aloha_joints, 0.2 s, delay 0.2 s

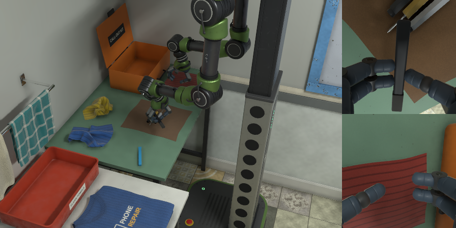R joints 9 -10 94 -4 -108 -10, 381 -270 87, 27 0 -96, 96 1 27, 33, tips 0 -26 129, 12 25 131, -12 25 130. L joints -20 -6 84 34 -92 60, 361 60 62, 10 0 -100, -71 -70 -7, 11, tips 0 15 129, 12 -13 131, -12 -12 130. Torso joints 829. Base. Camera -278 1647 1401, 27 -75 -60, -94 -34 1
[-0.348, -0.100, 1.470, 0.586, -1.610, 1.055, 0.08, 0.000, 0.015, 0.129, 0.012, -0.013, 0.131, -0.012, -0.012, 0.130, 0.156, -0.170, 1.636, -0.070, -1.879, -0.169, 0.26, 0.000, -0.026, 0.129, 0.012, 0.025, 0.131, -0.012, 0.025, 0.130, 0.829, 0.000, 0.000, 0.000]

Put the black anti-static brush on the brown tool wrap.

[-0.440, 0.055, 1.293, 0.501, -1.711, 0.868, 0.00, 0.000, 0.012, 0.128, 0.012, -0.011, 0.129, -0.012, -0.010, 0.129, 0.157, -0.170, 1.636, -0.069, -1.879, -0.170, 0.27, 0.000, -0.026, 0.129, 0.012, 0.025, 0.131, -0.012, 0.025, 0.130, 0.829, 0.000, 0.000, 0.000]
